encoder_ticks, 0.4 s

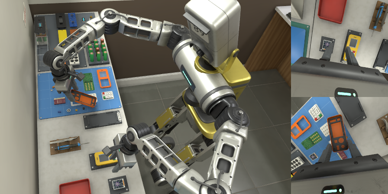R joints 96 29 -104 64 -70 93 58, 515 -196 91, -25 5 -97, 41 91 -6, 51. L joints 101 49 -104 122 -106 74 -109, 438 164 94, 34 -3 -94, -8 -100 0, 40. Torso joints 349. Base. Camera 572 534 1006, -30 -54 -78, -93 34 12
3145,2381,870,2781,1252,3110,2713,51,3194,2604,864,3431,839,2890,810,40,349,0,0,2048

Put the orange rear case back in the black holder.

3064,2192,868,2636,1355,3235,2585,47,3199,2605,868,3430,848,2894,807,40,344,0,0,2048
